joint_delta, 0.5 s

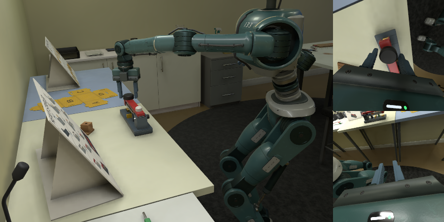R joints -57 2 83 122 -57 102 -81, 80 -400 125, 68 57 -47, 64 -77 0, 25. L joints 93 2 -108 36 -73 82 119, 621 76 100, -1 -1 -100, -100 5 1, 58. Torso joints 360. Base. Camera 295 1312 524, 12 -92 -37, -99 -11 -4

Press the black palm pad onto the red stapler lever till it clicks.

R500500500500500500499500 L531519506545505518523500 B500500500
